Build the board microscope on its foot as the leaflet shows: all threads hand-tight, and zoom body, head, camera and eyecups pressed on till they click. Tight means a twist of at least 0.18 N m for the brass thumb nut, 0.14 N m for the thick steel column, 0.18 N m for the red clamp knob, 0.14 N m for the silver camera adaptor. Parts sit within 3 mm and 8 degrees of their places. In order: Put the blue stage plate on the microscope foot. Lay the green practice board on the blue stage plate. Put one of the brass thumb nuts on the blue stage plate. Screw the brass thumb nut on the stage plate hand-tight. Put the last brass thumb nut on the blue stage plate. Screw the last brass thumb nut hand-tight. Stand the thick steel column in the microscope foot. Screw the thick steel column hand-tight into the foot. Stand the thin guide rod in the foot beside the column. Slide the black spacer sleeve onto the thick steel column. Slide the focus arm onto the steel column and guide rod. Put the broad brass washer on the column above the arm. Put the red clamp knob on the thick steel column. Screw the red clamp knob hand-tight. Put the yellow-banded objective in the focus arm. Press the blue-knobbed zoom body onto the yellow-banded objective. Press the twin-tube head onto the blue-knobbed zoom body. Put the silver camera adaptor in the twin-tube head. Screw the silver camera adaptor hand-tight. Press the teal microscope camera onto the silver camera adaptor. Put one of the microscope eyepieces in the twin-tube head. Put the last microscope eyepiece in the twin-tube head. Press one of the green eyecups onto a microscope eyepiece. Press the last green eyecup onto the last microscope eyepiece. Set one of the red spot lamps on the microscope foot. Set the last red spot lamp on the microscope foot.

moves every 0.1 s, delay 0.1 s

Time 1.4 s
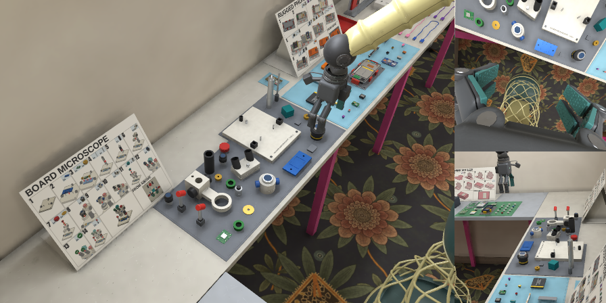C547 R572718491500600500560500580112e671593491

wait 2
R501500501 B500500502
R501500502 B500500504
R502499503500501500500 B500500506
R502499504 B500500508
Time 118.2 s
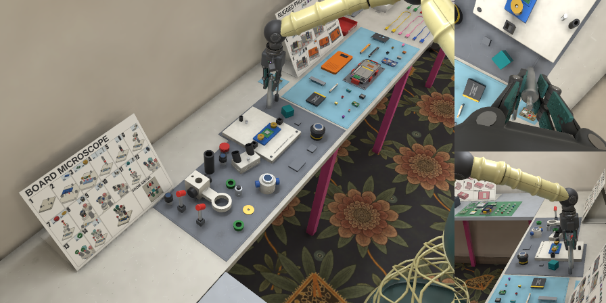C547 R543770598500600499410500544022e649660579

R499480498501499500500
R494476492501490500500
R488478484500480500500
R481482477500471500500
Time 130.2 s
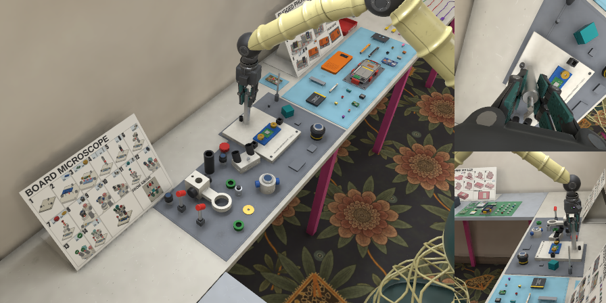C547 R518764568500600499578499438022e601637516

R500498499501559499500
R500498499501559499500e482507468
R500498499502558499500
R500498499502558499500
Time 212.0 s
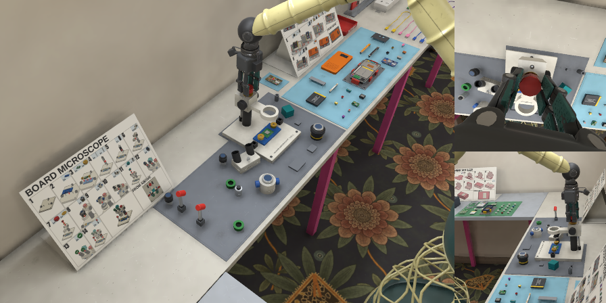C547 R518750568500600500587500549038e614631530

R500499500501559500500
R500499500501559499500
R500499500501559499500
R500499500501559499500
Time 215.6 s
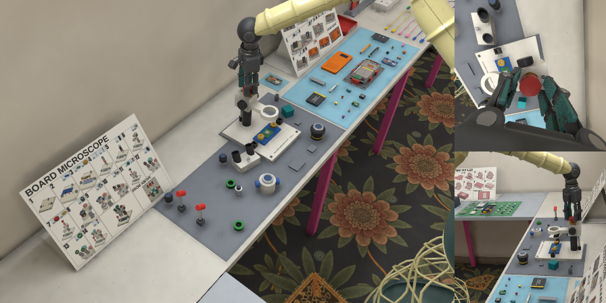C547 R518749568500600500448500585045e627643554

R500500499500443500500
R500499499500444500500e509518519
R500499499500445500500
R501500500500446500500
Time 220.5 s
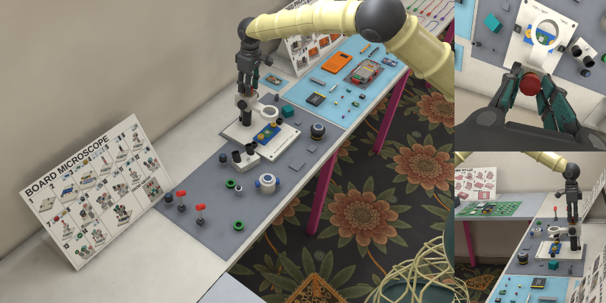C547 R518749568499600500444499417037e592638490

R499499499500499500514
R499499498500495500507
R500499498500475499500
R501500500500453499500
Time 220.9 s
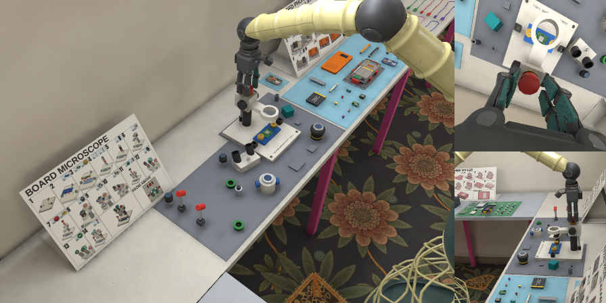C547 R517749567500600500457500410044e592637491

R500500500500443500500
R500500500500441501500
R501500499500441501500
R501499499499441500500
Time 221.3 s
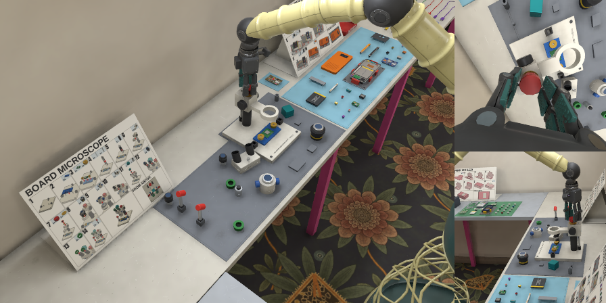C547 R517749567500600501542501409044e600632503

R500499500499441500500e520494536
R500500500500442500500
R500500500500442500500
R500499499500441500500
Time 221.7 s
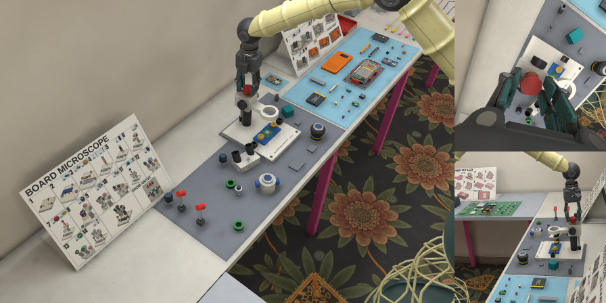C547 R517749567500600501597500475044e607630517

R500499499499442500500e520503537
R501500500499442500500
R501500501499442501500
R500500499500441501500
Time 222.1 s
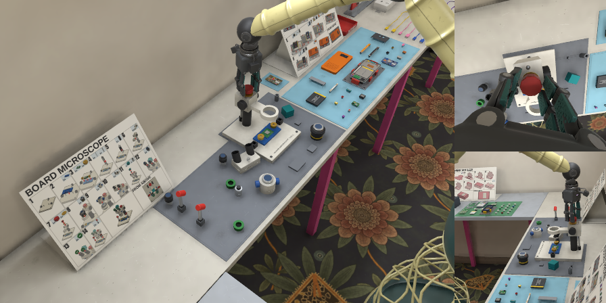C547 R518750568500600500581500559044e616632532

R500499499500441500500
R500499499500442500500
R500500500500442500500e515515531
R500500500500442500500
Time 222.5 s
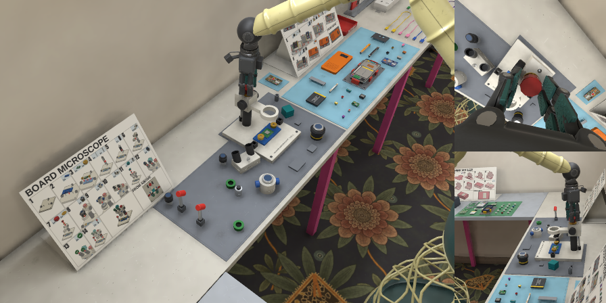C547 R518750567500600501505499600044e622637545

R500500499499442500500
R500499499499442500500
R501500499500442500500
R501500499500444501500e511517522
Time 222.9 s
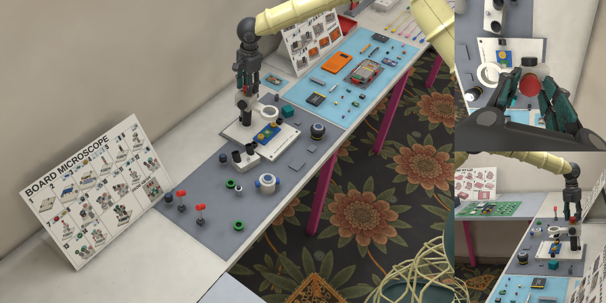C547 R518750568500600500427500568044e627644555

R500500499500444501500
R500499500500445500500
R500500499500445500500e507518517
R500500499500446500500
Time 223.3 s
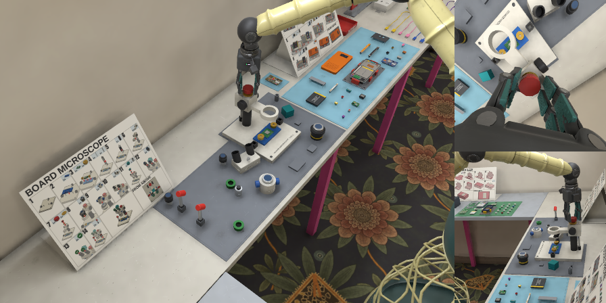C547 R518750567500600500400500490044e631651563

R501500500500461500500
R500499499500482500500
hold
R500499499
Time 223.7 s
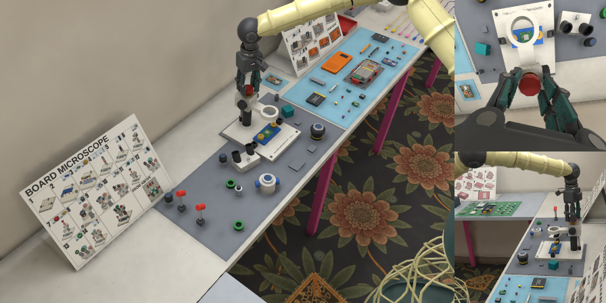C547 R518750567500600500410500456044e632654566

hold
hold
hold
hold
R500500500
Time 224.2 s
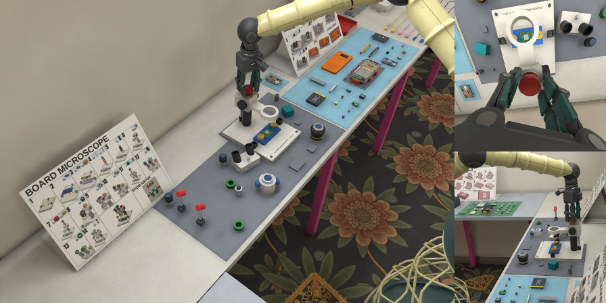C547 R518750568500600500410500456044e632654566

hold
hold
hold
R501499499500522500489
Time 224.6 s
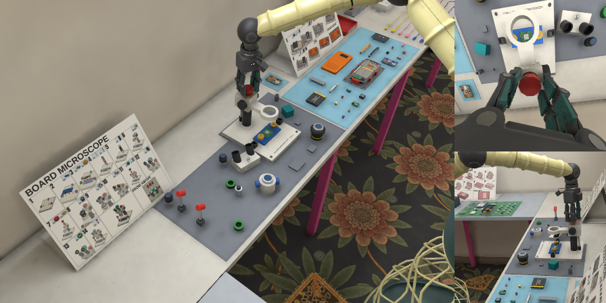C547 R518750568500600500410500456044e632654566

R500499499500545500500e496489491
R500499499500554500500
R500499499500555500500
R500499499500556500500
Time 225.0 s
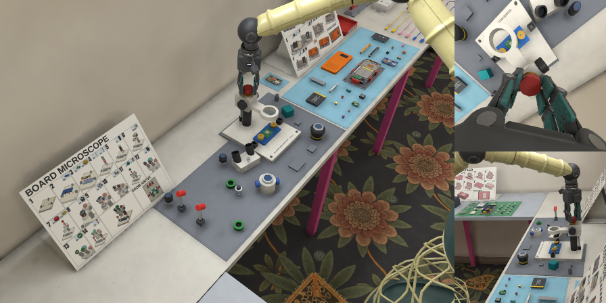C547 R518750568500600500404500528037e629648561

R500499499500556500494e491484481
R499499499500557499500
R499499499500558499500
R499499498500558499500e488484477
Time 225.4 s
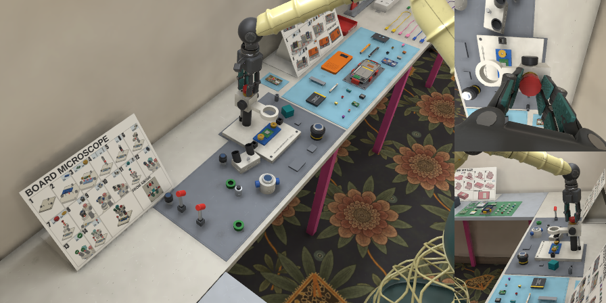C547 R518750568500600500459500591037e625641552

R499499499500559499500
R499499499500559500500
R499499499501559500500
R499499499501559499500e485489470
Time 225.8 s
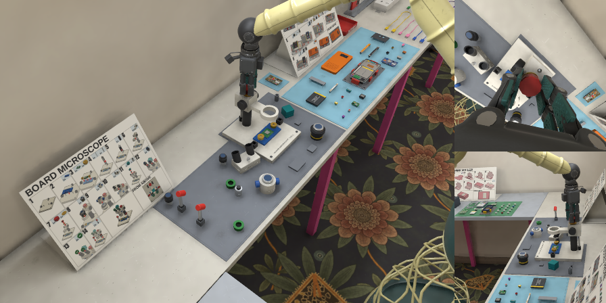C547 R518750568499600500545501589037e619634540

R499499499500558499500
R499499500501558499500
R499499500501559499500
R499499499501558499500
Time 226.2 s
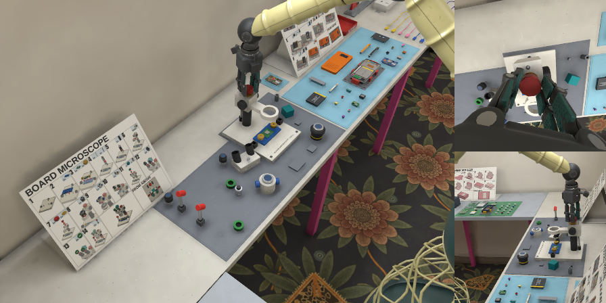C547 R518750568500600499598500522037e612631527

R499499500501558499500e482497466
R500499500501559499500
R500499500501559499500
R500499499501559499500
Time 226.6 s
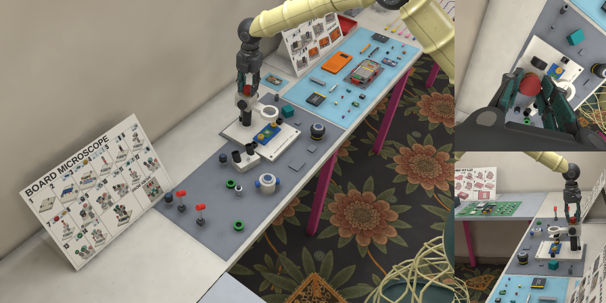C547 R518750568500600500579500438037e605631512

R500499499500559499500
R500499500500559499500e482508470
R500499500501559499500
R500499500501558499500
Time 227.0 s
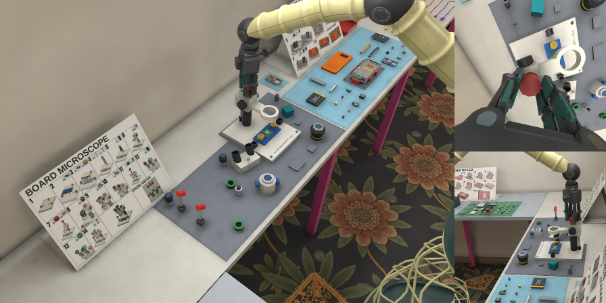C547 R518750568500600500501500400037e596634499

R500499499501558500500
R500498499501543500500
R500498499501520499500
hold
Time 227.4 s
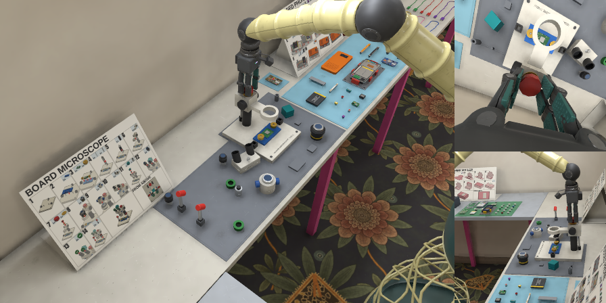C547 R518750568500600500444499417037e591638490

hold
R500498499501499500514
R500499499501500500507
R500499499500497500500e496504494
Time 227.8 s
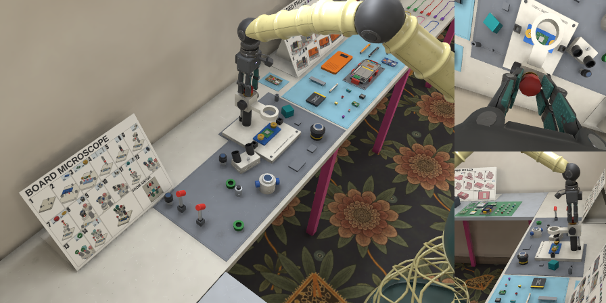C547 R517750567499600500443500418049e591638489

R501500500500482499500e498503497
R500500500500465500500
R500499501500455500500
R501499501500448500500
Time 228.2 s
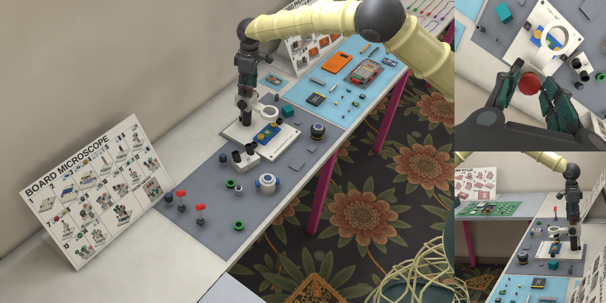C547 R517750568500600500485500401044e593637493

R501500499500444500500
R500500499500442500500
R500499499500442500500
R500499500499441501500
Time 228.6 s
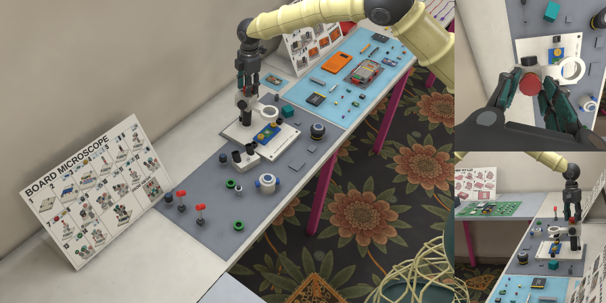C547 R517750568500600501565500424044e600632504

R501500500499441500500
R501500500500441500500
R500499499500442500500
R500499499499442500500e520501537
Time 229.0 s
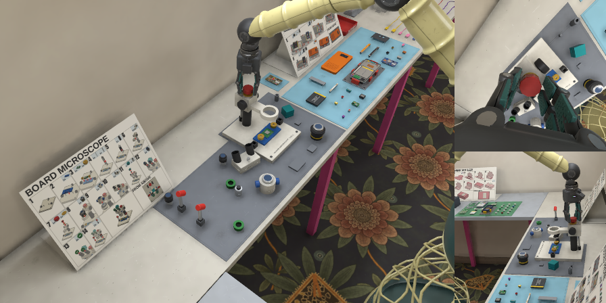C547 R518750568500600501600500503044e608630518

R500499500499442500500
R500500501500442501500
R500500499500441501500
R500499498500442500500
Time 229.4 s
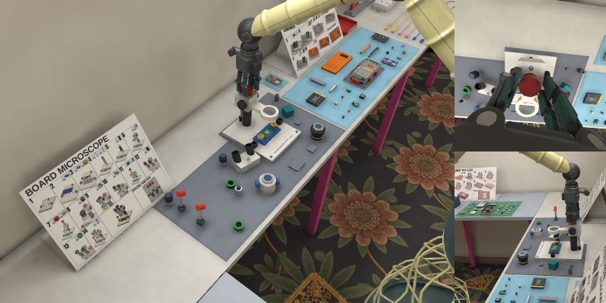C547 R518750568500600501561500579044e616632533

R500499499499442500500
R500500500499442500500e516515533
R500500500500441500500
R500500500500441500500
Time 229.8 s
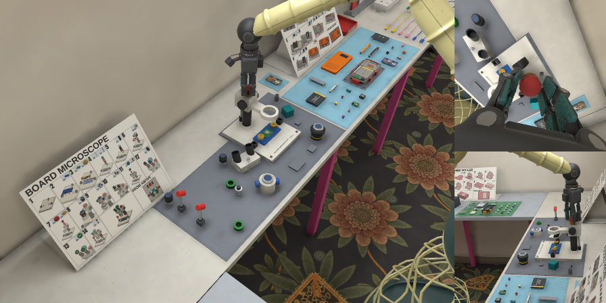C547 R518750568500600500477500597044e622638546

R500499499500442500500
R500499499500443501500e513517526
R501500499499444500500
R501500500499444500500
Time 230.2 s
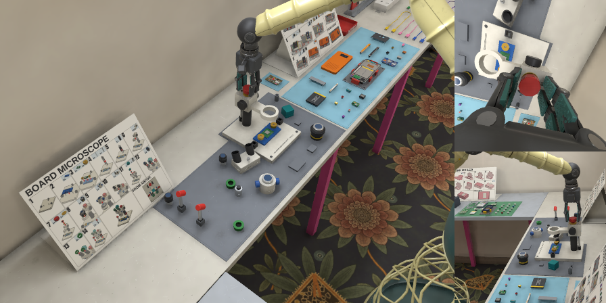C547 R518750568500600500411500546044e627645557

R500500499500445501500
R500500498500445501500
R500499499500448500483e507517516
R500499500500467500500
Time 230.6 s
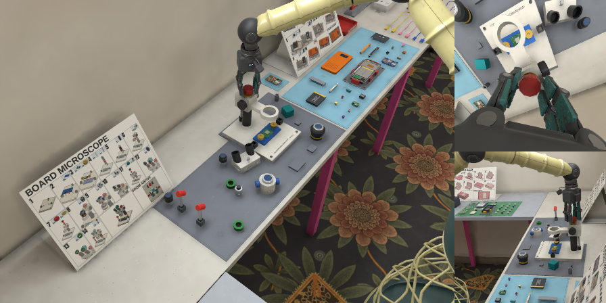C547 R518750568500600500406500466044e631652564

R500500500500488500500
hold
hold
hold
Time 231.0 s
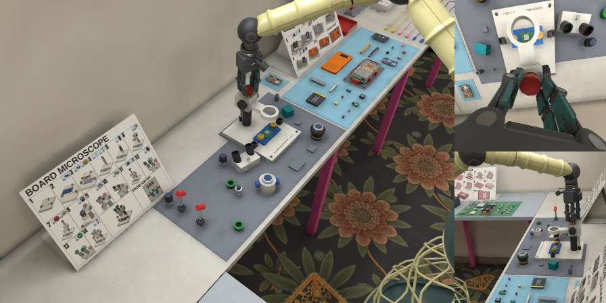C547 R518750568500600500410500456037e631653565

hold
R500500499500522500500
R500500499500545500500
R500501499500553500500
R500500499500553500500e493486485
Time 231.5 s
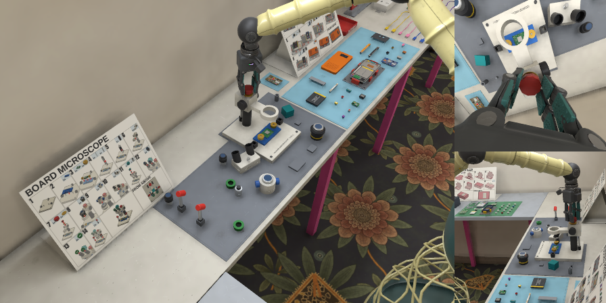C547 R518750568500600500400500498037e629648560

R499500499500553500500
R500500499500554499500
R499500499501553499500e489485479
R499500499501553499500
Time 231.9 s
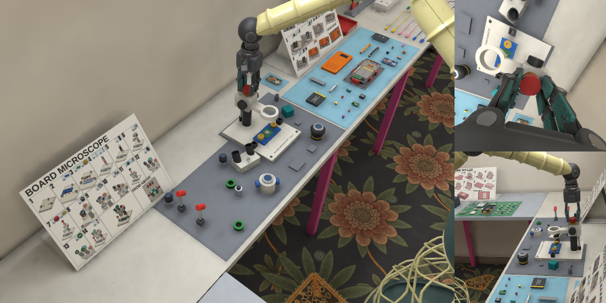C547 R518750568499600500429500570037e626641552

R499500499500554499500
R499500499500554499500
R499500499500553499500
R499500499500553500500e487490475
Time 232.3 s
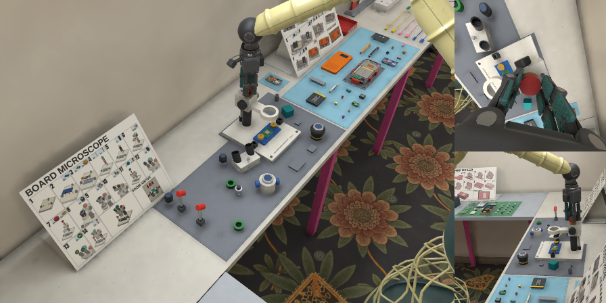C547 R518750568500600500502500600037e620635541

R499500500500553500500
R499500500500553500500
R499500499500554499500
R499500499500553499500
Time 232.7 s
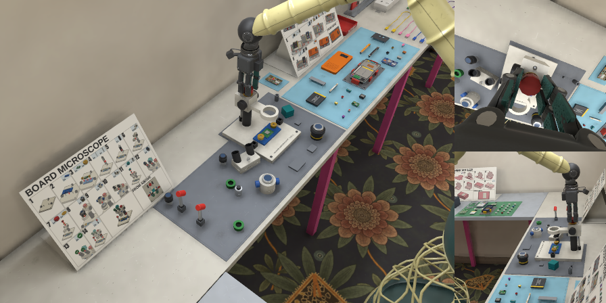C547 R518750568500600500573500568037e614632529

R499500500501553499500e484496471
R499500500501553499500
R499500500501554499500
R499500500501551499500
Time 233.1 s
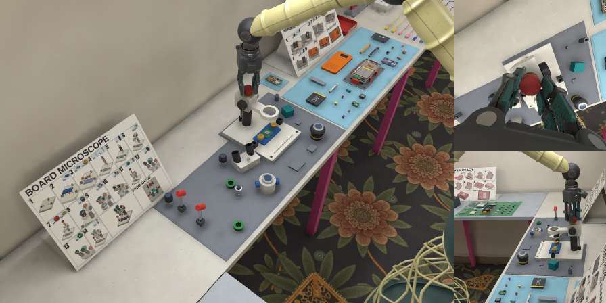C547 R518750568499600499600501494037e607630517

R499500500501538499500
R500500500501525499500
R500500500500519499500
R500500500500517499500
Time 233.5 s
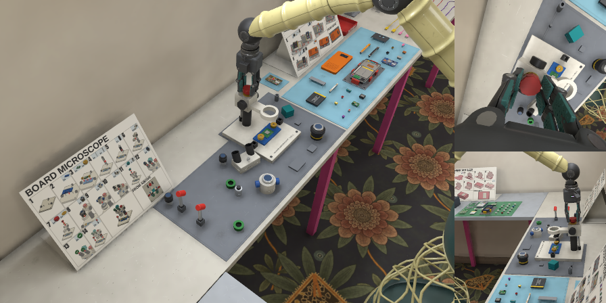C547 R518750568499600500584501445037e603631509

R500500500500517499500
R500500500500518499500
R499500500500518499500
R500500500500518499500
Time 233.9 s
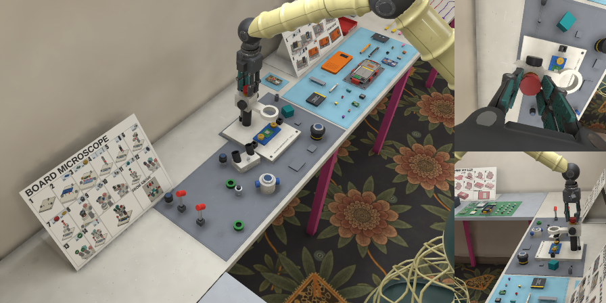C547 R518750568499600500566501425037e600632505

R500500500500517499500
R500500500500517499500
R500500500500518499500
R500500500500518500500
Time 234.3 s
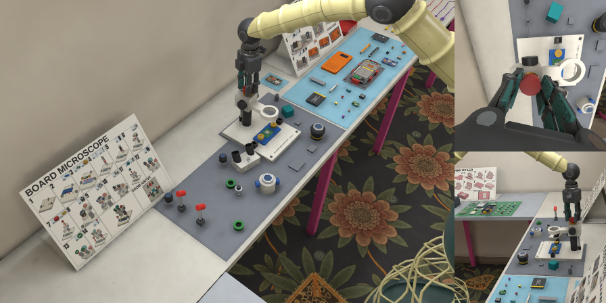C547 R518750568499600500545501411037e598633500

R500500500500518500500
R500500500500518499500
R500500500500518500500
R500500500500518500500
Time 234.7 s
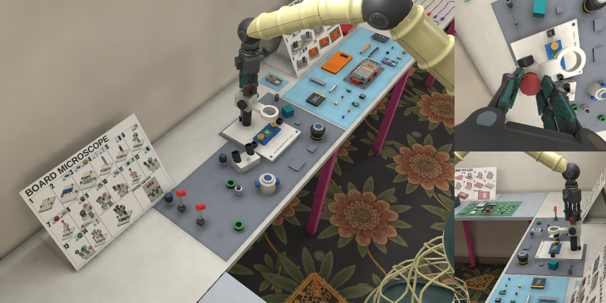C547 R518750568500600501520501402037e596634496

R500500500500518500500
R500500500500518500500
R500500500500518500500
R500500500500519500500
